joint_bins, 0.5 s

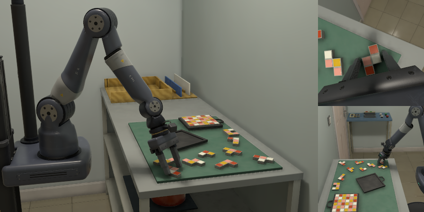R joints 22 36 109 -41 16 -117, 455 -207 32, 28 -32 -91, -74 -67 0, 61. Torso joints 508. Base. Camera 170 -1378 588, 19 94 -27, 98 -20 -1

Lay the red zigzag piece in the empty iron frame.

128 128 129 125 126 132 22 128 128 128 128
